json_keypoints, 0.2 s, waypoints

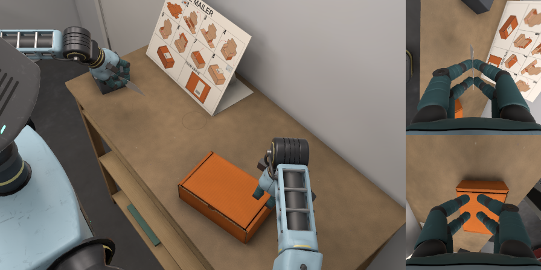R 530 -144 162, 10 17 -98, -96 -23 -14, 12, tips 18 -14 131, 19 14 131, -19 13 131, -19 -13 131. L 430 400 212, 49 15 -86, 82 26 51, 0, tips 19 5 131, 19 -7 130, -19 -6 130, -19 6 130. Base. Camera 83 -454 1018, 39 50 -77, 79 -61 0
{"right": {"points": [517.5, -163.9, 279.4, 544.9, -140.5, 163.9, 514.5, -147.6, 159.5], "thumb": [18.3, -13.9, 131.3], "index": [18.6, 13.8, 130.8], "middle": [-18.6, 13.5, 131.2], "ring": [-18.6, -13.4, 130.9]}, "left": {"points": [371.8, 382.1, 315.0, 438.3, 402.4, 216.6, 421.8, 397.3, 206.5], "thumb": [18.6, 5.0, 130.7], "index": [18.6, -6.8, 130.2], "middle": [-18.6, -5.9, 129.7], "ring": [-18.6, 6.0, 129.8]}, "base": [0.0, 0.0, 0.000]}

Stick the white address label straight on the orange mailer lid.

{"right": {"points": [517.5, -163.8, 279.4, 545.0, -140.3, 163.9, 514.3, -147.5, 159.5], "thumb": [18.3, -14.1, 131.0], "index": [18.6, 14.2, 130.9], "middle": [-18.6, 14.1, 131.0], "ring": [-18.6, -13.8, 131.0]}, "left": {"points": [387.7, 317.0, 316.3, 454.5, 332.5, 217.2, 437.6, 328.4, 207.3], "thumb": [18.6, -3.3, 126.9], "index": [18.6, 4.1, 125.0], "middle": [-18.6, 4.1, 125.7], "ring": [-18.6, -3.5, 125.2]}}
